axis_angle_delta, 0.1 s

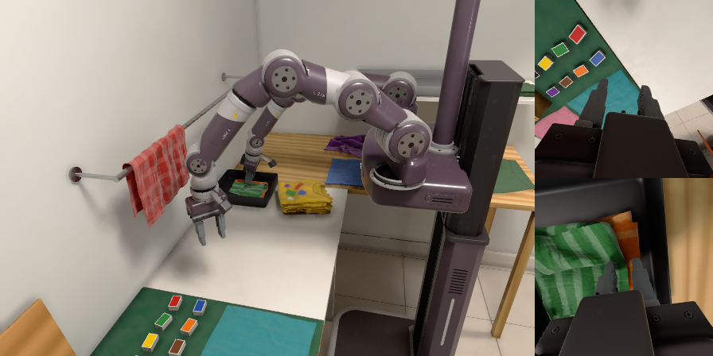R 620 -272 805, 25 -20 -95, 0 -98 20, 24. L 512 337 971, 0 -1 -100, -71 -70 1, 44. Base. Camera 128 1053 1565, 26 -84 -48, -96 -27 -5

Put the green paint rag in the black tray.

right position: 0.0 -0.4 0.0; rotation: -0.27 -0.52 -0.81 0.1; gripper: 2.4
left position: 0.0 0.0 0.0
base: 0.0 0.0 0.0
